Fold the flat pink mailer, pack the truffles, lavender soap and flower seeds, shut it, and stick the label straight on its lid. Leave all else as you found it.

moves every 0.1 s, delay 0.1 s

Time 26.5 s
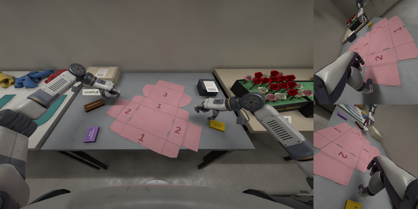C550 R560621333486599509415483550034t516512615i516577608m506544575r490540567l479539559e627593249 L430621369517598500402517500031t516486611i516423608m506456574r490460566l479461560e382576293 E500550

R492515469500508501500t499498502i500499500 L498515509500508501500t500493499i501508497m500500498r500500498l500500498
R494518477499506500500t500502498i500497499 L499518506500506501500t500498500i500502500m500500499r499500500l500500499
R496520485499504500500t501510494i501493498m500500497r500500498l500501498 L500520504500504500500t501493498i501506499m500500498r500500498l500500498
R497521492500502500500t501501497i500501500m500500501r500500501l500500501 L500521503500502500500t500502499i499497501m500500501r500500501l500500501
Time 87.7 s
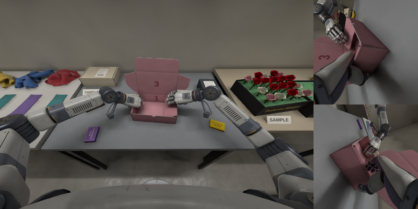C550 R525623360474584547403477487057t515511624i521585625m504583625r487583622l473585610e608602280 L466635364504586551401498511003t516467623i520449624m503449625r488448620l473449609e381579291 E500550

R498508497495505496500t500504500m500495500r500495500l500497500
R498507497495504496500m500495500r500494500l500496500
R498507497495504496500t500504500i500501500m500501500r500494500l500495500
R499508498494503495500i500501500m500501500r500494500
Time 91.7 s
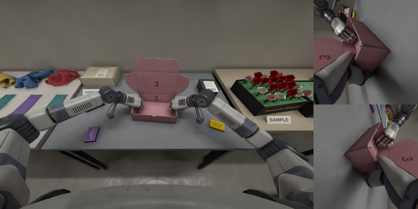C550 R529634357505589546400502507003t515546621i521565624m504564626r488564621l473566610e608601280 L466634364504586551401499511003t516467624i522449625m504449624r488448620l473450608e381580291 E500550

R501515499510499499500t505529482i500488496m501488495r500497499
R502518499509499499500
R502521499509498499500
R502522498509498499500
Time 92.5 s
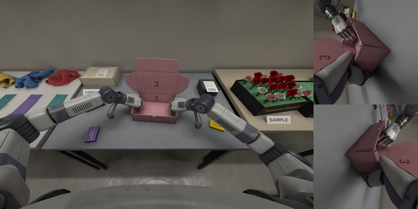C550 R529634358507583556400503509003t517545621i522563623m505563626r488564620l473566610e609603277 L466635364504586551401499511003t516467624i522449625m504449624r488448620l473450608e381580292 E500550

hold
R503523499509497500500t502516492i499494498m500494497r500498500
Rt500501500i500500501m500499500r500500501
R503524499509497499500t500498500i500502500m500502500r500502500l500502500
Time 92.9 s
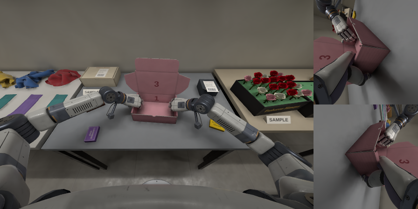C550 R529634358507582556400502509004t517544622i521563623m505563626r488564621l473566610e609603277 L466634364504586551401499511003t516467624i522449625m504449624r488448620l473450608e381580292 E500550

R503524499t500497500i500504500m500505500r500505500l500504500
R504523499i500504500r500503499l500503500
R505523499i501500500m500502500r500499500
Ri500495500 Lt502461480i497515492m501512493r500503499
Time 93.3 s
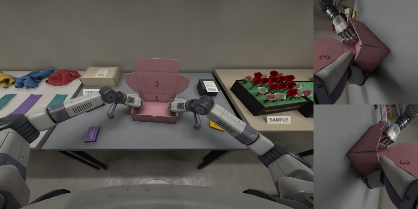C550 R528634358507581558400502509013t516539622i521567624m505567626r488567621l473569610e609604276 L466634364505586551401499511003t516467624i522449625m504449624r488448620l473450608e381580292 E500550

Ri500494499r500498500
Rt501502499
Ri500498500
R506522499t501493500i500504501m500504500r500505500l500505500 Lt499468487i495511495m499510494l500501500
R506518500504498499500t500473502i500521502m500516500r500516501l500516500 L499511499501500501500t499489497i498504499m499503499r500501500l500501500
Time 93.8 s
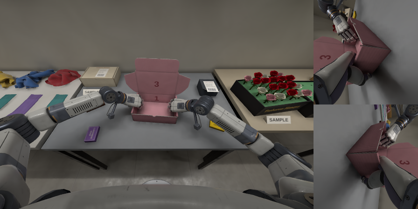C550 R528634358507581558400502509010t516539622i522562623m505567626r488565621l473569610e609604276 L467634365505586551401499510003t517468624i525450624m506450624r488449620l474450608e382580292 E500550

R506512500501497499500t500456501i499534501m500527500r500526501l500522499 L499513498503500501500t500501500i500499500m500499500r500499500l500499500
R504504501499497500500t499467501i500533500r500521501l500518498 L498517498506501500500t501503499i502496500m500497500r500496500l499497500
R503494502496497501500t499483500i500530498m499513499r500516500l501509498 L497520498507501500500t501504499i503494500m501494500r500494500l500495500
R500481502494497502500i501520497l500506498 L495521498506500501500t500512499i503475502m500480501r500483501l498482501
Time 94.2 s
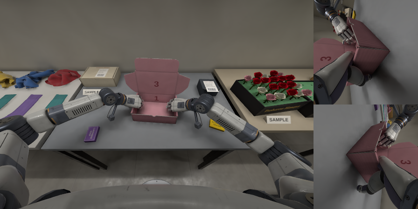C550 R529634357507583555400503508061t517508625i520580625m505587626r488584622l472588609e609603278 L467634364505584555401499510006t517471625i524451623m507449624r488449620l474450608e380580290 E500550

R497470500493498502500t499500500i500502500 L494522498504500501500t499524499i501458503m500476501r500471502l498472502
R495465496491501502500i500493502 L494522497503501501500t498532499i497441501m499464501r500464501l498462499
R497462494489505503500i500490502 Lt498520500i497444500m497474501r500473500l500473497
R505466493488511505500 L499522497501501500500t500508501i494444495m497482500r500485499
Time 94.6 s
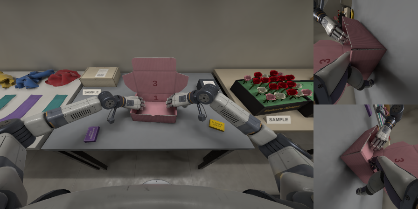C550 R528625356505589545400502506084t515499624i521603624m504595625r488595622l472595607e608598284 L465635364505579561401498510039t516489624i523441620m507428625r488426622l471427611e378581288 E500550

R514472491489518506500 L499520498500501500500t500499501i494454492l501495498
R522483490492524506500 L497514499498502500500i496473490r500498500
R527492489495527505500 L496504500497502500500i499495498
R531496489496529505500 L496494501496502500500t500496501i506519509m501501500e499491503
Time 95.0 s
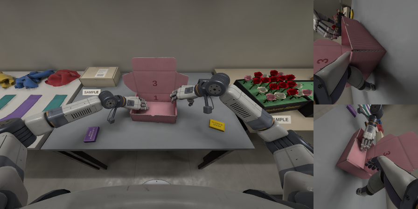C550 R533611350506596529405496531081t515499624i521595625m504595625r488595622l472596607e613593282 L466636363504582557400498510095t515502625i514380616m503404626r488405621l472406607e379581288 E500550

R534497489496531505500 L497482501494502500500t500489501i506529511m501503500e499487505
R535497488497531505500 L498470498492501500500t500482501i504529509m501505500e498483506
R534498487497530505500 L498464495491499500500i502518504
R533499488497530505500 L495460493489495499500t500509499i501500500m500498500
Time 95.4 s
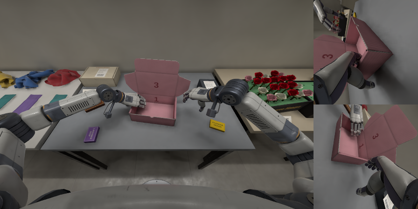C550 R546609344509597521424493565081t515499624i521595625m504595625r488595622l472596607e622590269 L465631362504587550401498512077t515496626i519401625m504406626r488404622l472404607e379576290 E500550

R532500489497530505500 L492463493488491498500
R532501489497531505500 L486469495489485496500
R531502489496530505500 L480478497491479495500
R530504489496530505500 L473487500494474495500m500499500
